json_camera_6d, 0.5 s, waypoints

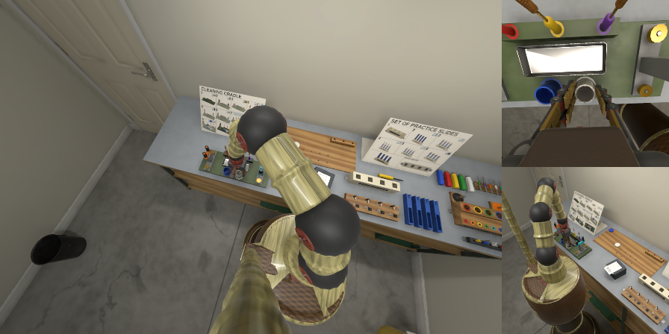R -73 40 1031, -1 39 92, 96 25 -10, 42. Base. Camera 1017, 0 -39 -92
{"arm": {"position": [-0.073, 0.040, 1.031], "rotation": [0.269, -0.885, 0.379, 0.963, 0.252, -0.096], "gripper": 0.042}, "base": [0.000, 0.000, 0.000]}

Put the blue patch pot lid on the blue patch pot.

{"arm": {"position": [-0.074, 0.033, 1.015], "rotation": [0.268, -0.886, 0.378, 0.963, 0.251, -0.095], "gripper": 0.051}, "base": [0.000, 0.000, 0.000]}
